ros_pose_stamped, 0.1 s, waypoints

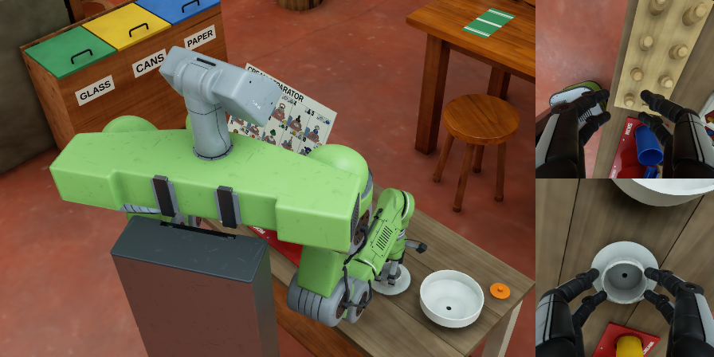R 424 -275 782, 0 0 -100, -99 10 0, 62, tips 19 -43 147, 18 35 146, -18 36 146, -18 -35 146. L 542 280 859, 0 0 -100, 95 -31 0, 42, tips 18 29 147, 18 -29 147, -18 -29 146, -18 29 147. Base. Camera -713 -381 2174, 69 27 -68, 30 -95 -7
right_pose: {position: {x: 0.4236, y: -0.2751, z: 0.7824}, orientation: {x: -0.671, y: 0.742, z: 0.000, w: 0.001}}
right_gripper: {position: 0.0620}
right_thumb: {thumb_x: 0.0186, thumb_y: -0.0429, thumb_z: 0.1470}
right_index: {index_x: 0.0184, index_y: 0.0352, index_z: 0.1461}
right_middle: {middle_x: -0.0184, middle_y: 0.0361, middle_z: 0.1458}
right_ring: {ring_x: -0.0184, ring_y: -0.0354, ring_z: 0.1460}
left_pose: {position: {x: 0.5416, y: 0.2798, z: 0.8594}, orientation: {x: 0.809, y: 0.587, z: -0.002, w: 0.001}}
left_gripper: {position: 0.0422}
left_thumb: {thumb_x: 0.0183, thumb_y: 0.0291, thumb_z: 0.1465}
left_index: {index_x: 0.0184, index_y: -0.0290, index_z: 0.1465}
left_middle: {middle_x: -0.0184, middle_y: -0.0287, middle_z: 0.1464}
left_ring: {ring_x: -0.0184, ring_y: 0.0287, ring_z: 0.1467}
base: {forward: 0.0000, left: 0.0000, turn_left: 0.000}

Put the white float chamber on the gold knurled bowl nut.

right_pose: {position: {x: 0.4227, y: -0.2748, z: 0.7724}, orientation: {x: -0.667, y: 0.745, z: -0.001, w: -0.001}}
right_gripper: {position: 0.0716}
right_thumb: {thumb_x: 0.0186, thumb_y: -0.0434, thumb_z: 0.1469}
right_index: {index_x: 0.0184, index_y: 0.0446, index_z: 0.1469}
right_middle: {middle_x: -0.0184, middle_y: 0.0445, middle_z: 0.1468}
right_ring: {ring_x: -0.0184, ring_y: -0.0457, ring_z: 0.1468}
left_pose: {position: {x: 0.5414, y: 0.2797, z: 0.8588}, orientation: {x: 0.812, y: 0.583, z: -0.001, w: 0.000}}
left_gripper: {position: 0.0423}
left_thumb: {thumb_x: 0.0183, thumb_y: 0.0292, thumb_z: 0.1465}
left_index: {index_x: 0.0184, index_y: -0.0296, index_z: 0.1465}
left_middle: {middle_x: -0.0184, middle_y: -0.0286, middle_z: 0.1466}
left_ring: {ring_x: -0.0184, ring_y: 0.0290, ring_z: 0.1468}
base: {forward: 0.0000, left: -0.0008, turn_left: 0.001}
